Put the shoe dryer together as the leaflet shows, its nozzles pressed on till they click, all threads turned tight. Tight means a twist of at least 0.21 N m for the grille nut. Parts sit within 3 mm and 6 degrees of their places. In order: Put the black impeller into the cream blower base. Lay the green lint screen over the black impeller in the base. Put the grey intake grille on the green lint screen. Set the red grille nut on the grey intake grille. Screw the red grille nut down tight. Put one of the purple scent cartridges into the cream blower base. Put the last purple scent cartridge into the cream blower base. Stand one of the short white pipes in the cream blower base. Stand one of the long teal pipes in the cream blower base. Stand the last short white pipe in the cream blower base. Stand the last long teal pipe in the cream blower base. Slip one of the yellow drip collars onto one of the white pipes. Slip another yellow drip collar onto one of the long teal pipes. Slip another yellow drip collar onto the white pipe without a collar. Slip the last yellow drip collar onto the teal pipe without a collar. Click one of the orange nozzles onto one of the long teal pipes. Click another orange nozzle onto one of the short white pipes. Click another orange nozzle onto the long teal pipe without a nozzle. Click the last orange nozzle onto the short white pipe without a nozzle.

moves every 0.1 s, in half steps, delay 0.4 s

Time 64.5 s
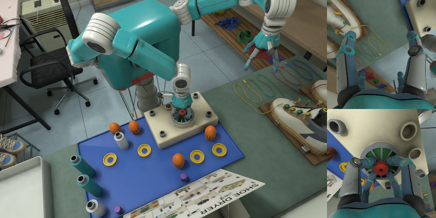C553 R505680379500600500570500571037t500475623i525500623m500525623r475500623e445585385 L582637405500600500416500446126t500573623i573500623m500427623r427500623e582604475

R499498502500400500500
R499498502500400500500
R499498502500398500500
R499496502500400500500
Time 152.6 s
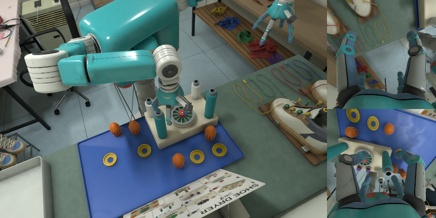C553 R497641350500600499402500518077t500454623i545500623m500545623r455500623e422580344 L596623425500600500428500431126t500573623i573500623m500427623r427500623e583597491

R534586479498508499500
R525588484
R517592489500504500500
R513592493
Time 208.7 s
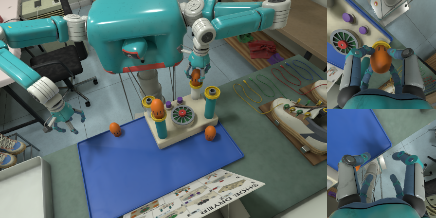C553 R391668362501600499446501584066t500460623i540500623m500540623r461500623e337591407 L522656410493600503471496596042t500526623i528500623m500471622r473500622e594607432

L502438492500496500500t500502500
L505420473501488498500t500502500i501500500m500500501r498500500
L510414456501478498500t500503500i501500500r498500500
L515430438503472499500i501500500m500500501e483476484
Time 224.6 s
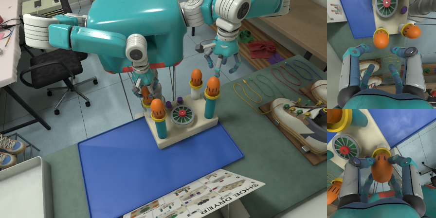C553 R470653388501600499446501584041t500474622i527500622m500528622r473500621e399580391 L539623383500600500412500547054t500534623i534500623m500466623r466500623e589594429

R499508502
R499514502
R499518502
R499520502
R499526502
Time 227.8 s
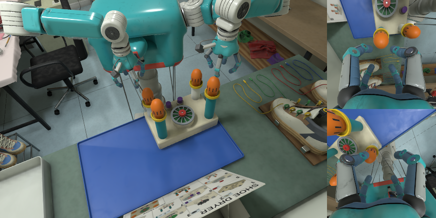C553 R456632386501600499446501584073t500456623i544500623m500543623r456500623e383572396 L539623383500600500412500547054t500534623i534500623m500466623r466500623e589594429

hold
L519484503t500505500i504500500m500496500r496500500
L537470504t500510500i510500500m500490500r490500500e510482528
L547462505r490500500e509474534
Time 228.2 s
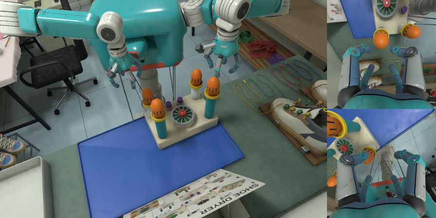C553 R455632386500600499446501584073t500456623i544500623m500543623r456500623e383571397 L539623383500600500412500547054t500534623i534500623m500466623r466500623e589594429

L551458507t500506500e509482530
L547462505e507486524
L539468503e504484522
L521482502e501488514
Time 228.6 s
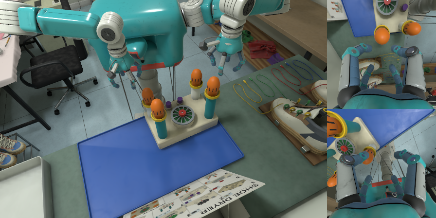C553 R455632386500600499446501584073t500456623i544500623m500543623r456500623e383571397 L543620383500600500412500547062t500538623i538500623m500463623r463500623e590592432

L507492504
hold
L499498502
hold
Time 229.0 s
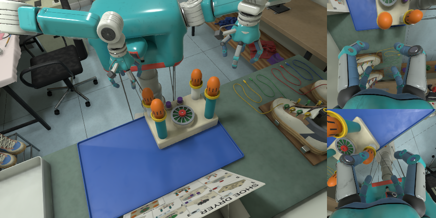C553 R455632386500600499446501584073t500456623i544500623m500543623r456500623e383571397 L553613384500600500412500547074t500544623i544500623m500456623r456500623e592588438

hold
hold
hold
hold
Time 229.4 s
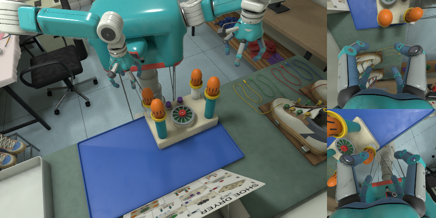C553 R455632386500600499446501584073t500456623i544500623m500543623r456500623e383571397 L554612384500600500412500547074t500544623i544500623m500456623r456500623e592588439

hold
hold
hold
hold
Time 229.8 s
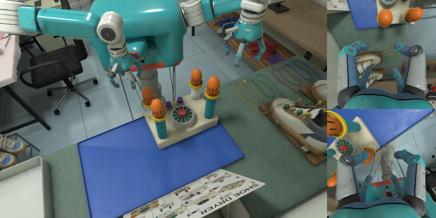C553 R455632386500600499446501584073t500456623i544500623m500543623r456500623e383571397 L554612384500600500412500547074t500544623i544500623m500456623r456500623e592588439

hold
hold
hold
hold
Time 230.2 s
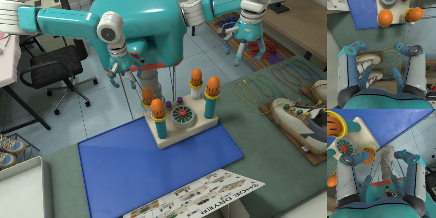C553 R455632386500600499446501584073t500456623i544500623m500543623r456500623e383571397 L554612384500600500412500547074t500544623i544500623m500456623r456500623e592588439

done
